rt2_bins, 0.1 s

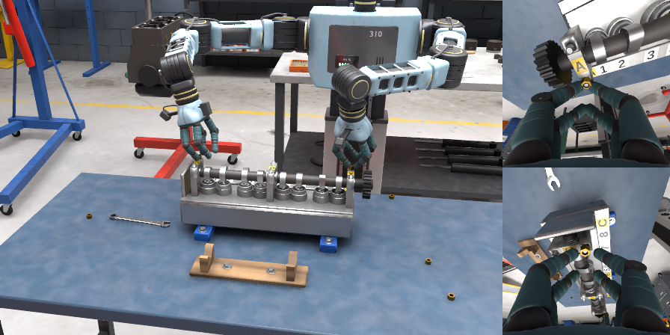R 513 -376 991, 6 29 -95, -98 20 0, 20, tips 18 -18 131, 19 18 131, -19 18 131, -19 -18 131. L 487 -2 985, -29 9 -95, -34 -94 1, 5, tips 18 11 130, 19 -10 130, -19 -5 127, -19 5 127. Base. Camera 1728 -16 1516, -89 -18 -41, -19 98 -1

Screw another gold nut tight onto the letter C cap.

0 128 128 128 128 128 128 234 128 129 128 128 128 128 128 128 128 128 129 128 128 128 128 128 128 128 255 128 134 130 128 118 132 128 120 132 128 136 132 128 128 128
